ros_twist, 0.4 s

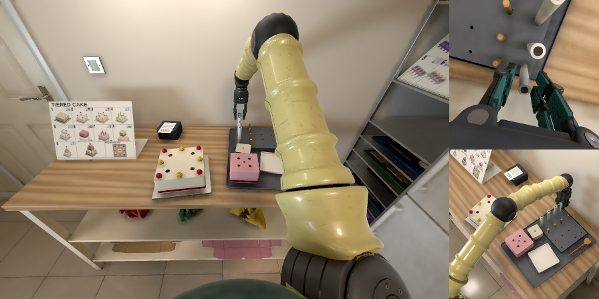R 821 -703 130, 0 0 -100, 65 76 1, 37. Base. Head -37 38. Camera 119 -53 616, 62 -48 -62, -61 -80 0

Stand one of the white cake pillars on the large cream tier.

twist: {linear: {x: 0.000, y: -0.001, z: -0.001}, angular: {x: 0.00, y: 0.00, z: 0.00}}
gripper: {position: 0.000}
cmd_vel: {linear: {x: 0.000, y: 0.000}, angular: {z: 0.000}}
head: {pan: 0.00, tilt: 0.00}
